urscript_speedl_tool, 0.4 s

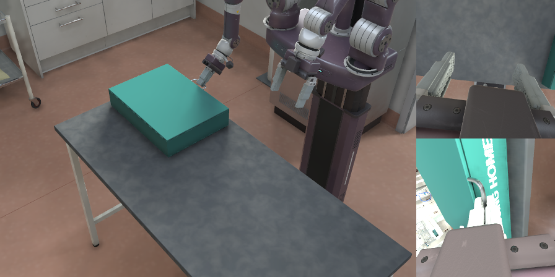R -32 1227 1747, -57 68 -47, 52 74 43, 6. L 228 845 1141, -30 93 -23, -60 0 80, 92. Base. Camera 1317, 0 66 75, 100 0 0

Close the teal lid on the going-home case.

speedl(in_tool([0.000, -0.003, -0.006, 0.01, -0.01, 0.00]), a=5) # right
rq_move(195) # right
speedl(in_tool([0.001, 0.002, 0.001, 0.00, 0.00, 0.00]), a=5) # left
rq_move(6) # left
set_base([0.000, 0.000, 0.000])
